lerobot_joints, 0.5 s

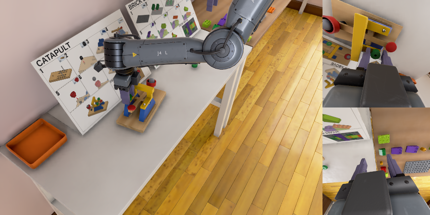R joints -9 -1 7 104 -3 -95 -4, 380 -281 138, 0 0 -100, 0 -100 0, 60. L joints 8 27 10 71 -78 -65 -104, 405 436 96, 0 0 -100, -24 97 0, 34. Torso joints 563. Base. Camera -33 975 782, 33 -59 -73, -87 -49 1
{"right_j1.pos": -8.8, "right_j2.pos": -1.3, "right_j3.pos": 6.8, "right_j4.pos": 103.9, "right_j5.pos": -3.2, "right_j6.pos": -95.0, "right_j7.pos": -3.7, "right_grip.pos": 64, "left_j1.pos": 7.6, "left_j2.pos": 27.0, "left_j3.pos": 9.7, "left_j4.pos": 71.0, "left_j5.pos": -78.2, "left_j6.pos": -64.5, "left_j7.pos": -103.6, "left_grip.pos": 36, "t1.pos": 562.8, "forward.pos": 0.0, "left.pos": 0.0, "turn_left.pos": 0.0}

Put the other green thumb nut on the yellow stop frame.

{"right_j1.pos": -8.8, "right_j2.pos": -1.3, "right_j3.pos": 6.6, "right_j4.pos": 103.7, "right_j5.pos": -3.1, "right_j6.pos": -94.8, "right_j7.pos": -3.6, "right_grip.pos": 64, "left_j1.pos": 11.3, "left_j2.pos": 8.2, "left_j3.pos": 37.9, "left_j4.pos": 76.2, "left_j5.pos": -82.6, "left_j6.pos": -90.8, "left_j7.pos": -102.7, "left_grip.pos": 36, "t1.pos": 564.0, "forward.pos": 0.0, "left.pos": 0.0, "turn_left.pos": 0.0}
